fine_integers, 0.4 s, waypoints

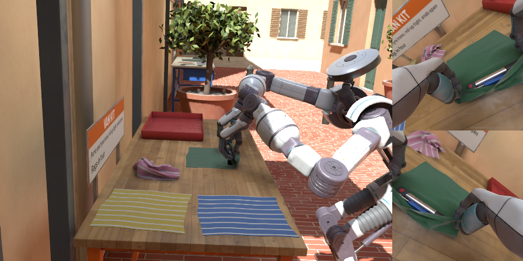R 723 -12 906, -15 -1 -99, 99 1 -15, 0, tips 22 53 151, 31 69 154, 6 66 152. L 724 220 908, -15 1 -99, -99 -1 15, 0, tips 21 -53 151, 29 -68 154, 5 -66 152. Base. Camera 881 1900 1459, 0 -97 -26, -100 -2 4
72320,-1156,90640,-21330,-21639,1695,0,2183,5267,15057,3064,6903,15362,617,6591,15197,72374,22027,90802,21569,-21384,-1666,0,2088,-5335,15088,2931,-6833,15428,532,-6650,15208,0,0,0

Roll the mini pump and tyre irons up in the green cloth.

74024,-1176,90465,-21019,-21325,2236,0,2435,6951,14327,2942,5456,14767,664,6248,15056,74028,22089,90628,21307,-21113,-2216,0,2411,-7265,14271,2898,-5192,14739,592,-6297,15045,-2,-5,0
